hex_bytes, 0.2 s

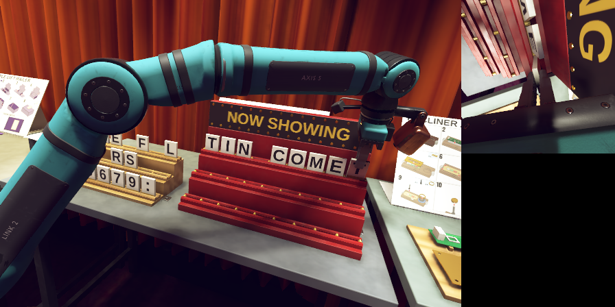R 353 206 628, 8 97 24, 32 -26 91, 7. Camera 400, 3 32 95, 100 -9 0

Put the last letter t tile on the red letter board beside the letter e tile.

8027FF825800800800FFF
